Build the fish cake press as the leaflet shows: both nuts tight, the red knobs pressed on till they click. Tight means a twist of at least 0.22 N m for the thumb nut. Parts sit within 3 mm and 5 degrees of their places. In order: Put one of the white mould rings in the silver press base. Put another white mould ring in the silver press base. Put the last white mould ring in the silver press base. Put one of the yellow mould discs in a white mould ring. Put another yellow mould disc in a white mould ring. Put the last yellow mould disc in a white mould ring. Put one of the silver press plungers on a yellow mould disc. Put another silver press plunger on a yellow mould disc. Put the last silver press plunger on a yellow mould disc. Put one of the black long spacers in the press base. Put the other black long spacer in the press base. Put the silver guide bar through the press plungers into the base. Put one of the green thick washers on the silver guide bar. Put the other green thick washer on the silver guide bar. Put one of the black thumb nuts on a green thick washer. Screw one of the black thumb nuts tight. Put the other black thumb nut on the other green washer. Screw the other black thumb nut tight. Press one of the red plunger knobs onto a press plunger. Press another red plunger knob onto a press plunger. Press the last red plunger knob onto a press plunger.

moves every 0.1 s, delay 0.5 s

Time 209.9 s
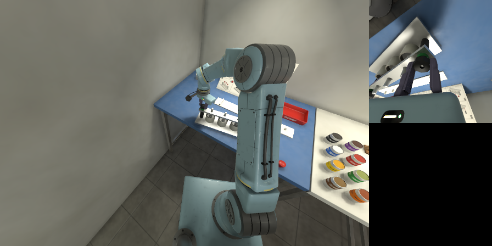C552 R525632385503600500451501587030e542539319

R505505496501541499500
R503505497500527499510
R502505498500513499500
hold
hold
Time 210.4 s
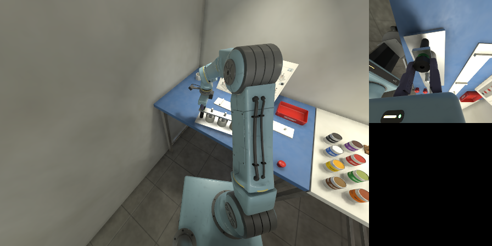C552 R528632385502600499552500586030e535539317

hold
hold
hold
hold
R500500501500494500500
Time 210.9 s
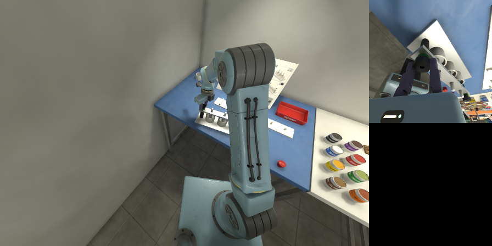C552 R529632384502600498577500564031e533538317

R499500504500479500500
R498500506500464500500e513501505
R495500506500453500500e516502505
R493499504500447501500
R490500502499445500500
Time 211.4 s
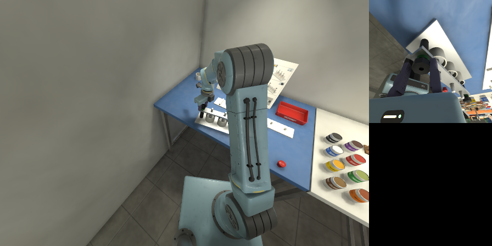C552 R530634384502600498574499567041e533539317

R490500500499445500500
R491500498500446500500
R492499496500445501500
R492499494499445500500
R494500493499446500500
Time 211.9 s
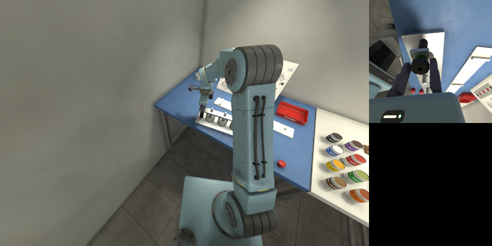C552 R526633386503600500496500600041e540539319

R496500492500445500500
R498500492500445500500
R499500491500445500500e519499500
R501500491500445501500e521500500
R504500491500445500500e520501499
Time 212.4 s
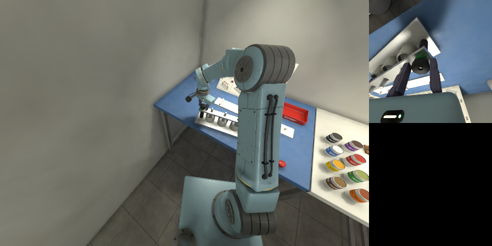C552 R522633384502600500417502556041e546539320

R504500492500445500500
R506499493500447500500
R508499495500447500500
R508500497500448500500
R508500498499448500500
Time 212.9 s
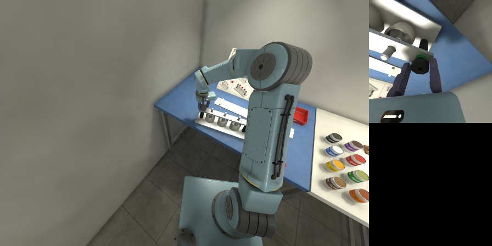C552 R522634380500600501410501456041e556539319

R509500499500448500500e522508504
R508500502500450500500e524511505
R509500504500450500500e521512506
R507500505500450500500e517511506
R506500505500449500500e524518510
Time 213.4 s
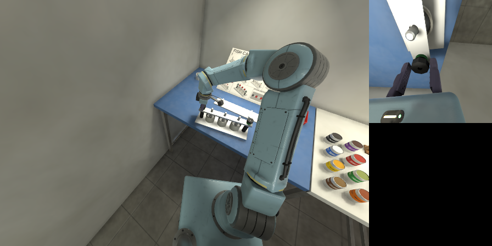C552 R526633377500600499490499401041e566541319

R506500507500446500500e535531515
R504500508500453500500e529529514
R499500506500466500500e512517510
R496500503500480500500
R499500502500492500460
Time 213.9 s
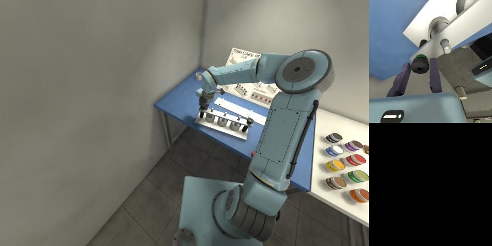C552 R530633378501600498575498434041e578548323

hold
hold
hold
hold
hold
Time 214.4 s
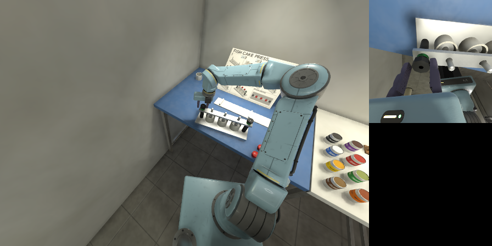C552 R530634381502600498600498494040e585556328

R501500497500517500500
R500501495499535500500
R498501494499547500500e481479490
R497502493499552500500e464467484
R495502494499554500500e454467483
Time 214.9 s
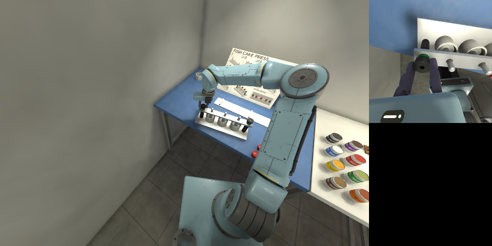C552 R530633381502600498600498491031e585556328

R494502495500554499500e459475486
R494502497500555499500e470485492
R494502498499554500500
R493503500499554500500
R493503501499554500500
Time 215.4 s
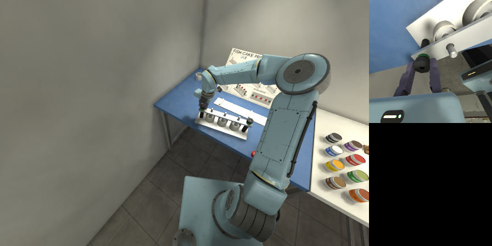C552 R528633379500600498563499422031e572544322

R494503503499555500500
R494503504499556500500
R495503505499556500500
R497504506499556500500
R498504507500557500500
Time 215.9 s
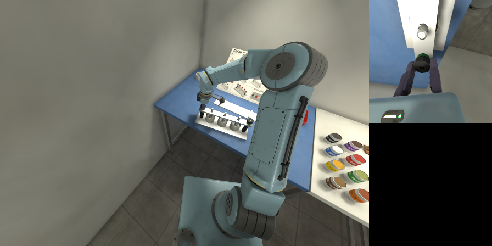C552 R525633378500600500468500405031e559539318

R500504507500557500500
R501504507500557500500e486503503
R503504506500556500500
R505505506500557500500
R506505505500556500500
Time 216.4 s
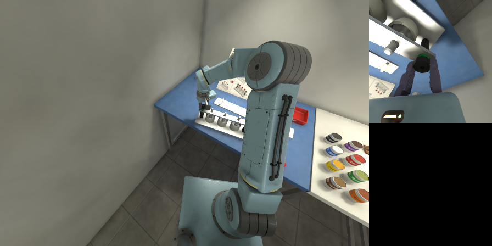C552 R523633381501600501402501480030e548538318

R507505504500557500500
R508505502500556500500
R509505501500557499500
R509505499501556499500
R508505498501548499500
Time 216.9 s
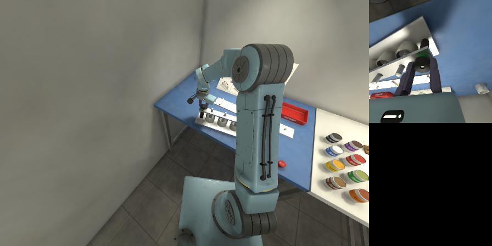C552 R524633385502600500434501575030e540539318

R506505497500537499500
R504505498500523499500
hold
hold
R502505499500503500510
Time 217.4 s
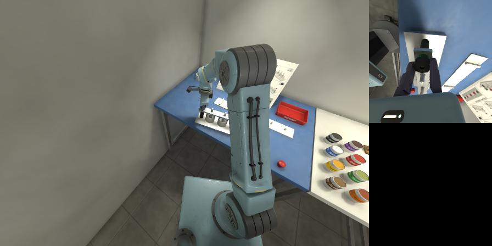C552 R528633385502600499532500595031e533539318

R502505499500503500508
hold
R499500499
hold
R499499500
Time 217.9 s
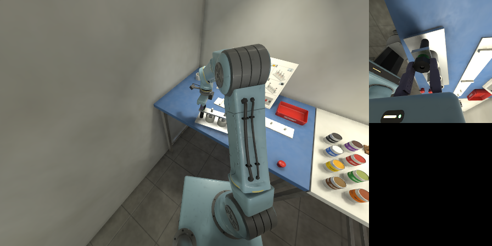C552 R528633385502600499543500590033e531539317

R500498501
R500487501
R501474500500500500504
R507470491501497500500
R517475478501492500500
R525487466500487501500
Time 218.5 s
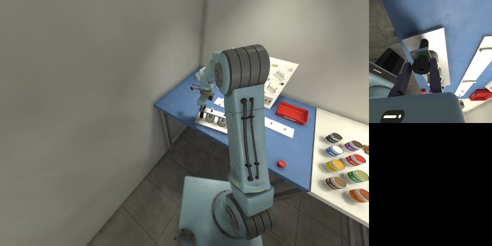C552 R528634385502600499545500589039e531540318

R529502460500484502500
R531512459500484502500
R532513458500484501500
R534513459500483501500
R535513460500482502500
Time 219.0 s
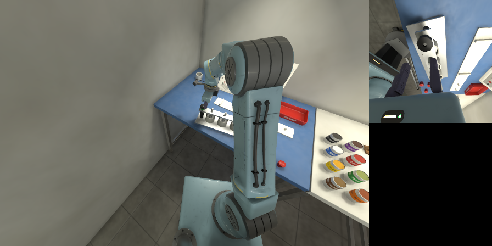C552 R535622377502600500535499594043e537531307

R536514463500482502500
R538515464499481502500
R541515467499480502500
R544516470499480502500
R546516474499479501500
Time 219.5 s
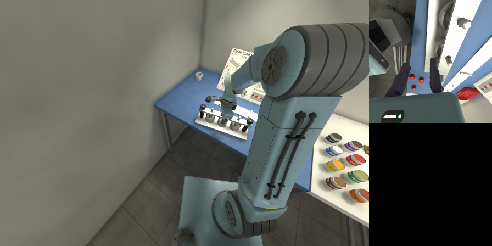C552 R555630352497600501500499600043e548524294

R548517479499478501500
R549518483499478502500
R549518485498478502500
R542518488498481501500
R530517491499486500500
